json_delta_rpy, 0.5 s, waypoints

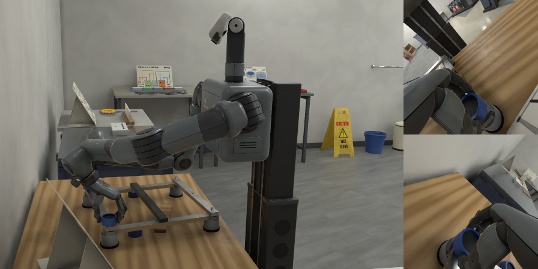R 523 -382 99, 0 1 -100, 14 -99 -1, 46, tips 16 15 124, 26 78 124, 6 77 125, -15 72 121. L 468 -6 97, 1 -2 -100, 100 -7 1, 45, tips 16 -16 123, 26 -77 124, 6 -78 125, -15 -72 121. Base. Camera 546 1445 712, -25 -94 -22, -97 25 3

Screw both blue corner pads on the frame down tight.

{"right": {"position": {"x": 0.0, "y": 0.3, "z": -3.6}, "rotation": {"roll": -0.3, "pitch": 0.4, "yaw": 4.3}, "grip": 0.55, "thumb": {"thumb_x": -0.1, "thumb_y": -4.1, "thumb_z": 0.1}, "index": {"index_x": 0.1, "index_y": 4.0, "index_z": 0.1}, "middle": {"middle_x": 0.0, "middle_y": 3.8, "middle_z": 0.1}, "ring": {"ring_x": 0.0, "ring_y": 3.1, "ring_z": 0.0}}, "left": {"position": {"x": 0.1, "y": -0.8, "z": -3.0}, "rotation": {"roll": 0.4, "pitch": 0.5, "yaw": 5.1}, "grip": 0.54, "thumb": {"thumb_x": 0.3, "thumb_y": 2.9, "thumb_z": 0.1}, "index": {"index_x": 0.0, "index_y": -3.5, "index_z": 0.0}, "middle": {"middle_x": 0.0, "middle_y": -3.0, "middle_z": 0.0}, "ring": {"ring_x": 0.0, "ring_y": -3.1, "ring_z": 0.0}}}
